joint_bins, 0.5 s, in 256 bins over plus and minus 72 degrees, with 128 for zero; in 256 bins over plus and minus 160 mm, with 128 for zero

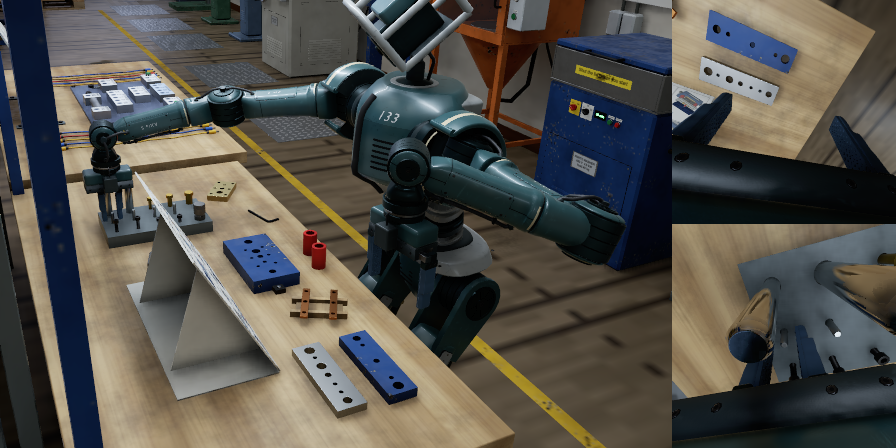R joints 83 33 -101 27 -79 79 84, 608 -433 53, 0 1 -100, -100 1 0, 26. L joints 110 96 -89 127 -78 108 -137, 287 401 239, 0 0 -100, -18 98 0, 110. Torso joints 379. Base. Camera 821 1221 809, -41 -80 -43, -90 44 4

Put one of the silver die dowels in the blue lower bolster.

128 128 128 128 128 128 128 0 128 128 128 128 128 128 128 255 128 128 128 128
